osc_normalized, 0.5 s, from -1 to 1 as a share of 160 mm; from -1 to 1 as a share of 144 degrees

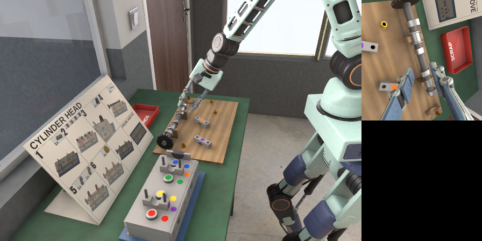R 529 -157 128, 47 -16 -87, 83 -26 50, 36. Base. Camera 532 778 688, 2 -83 -56, -100 1 -6

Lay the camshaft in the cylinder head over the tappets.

[0.122, -0.029, -0.204, 0.001, -0.003, 0.000, 0.48, 0.000, 0.000, 0.000]
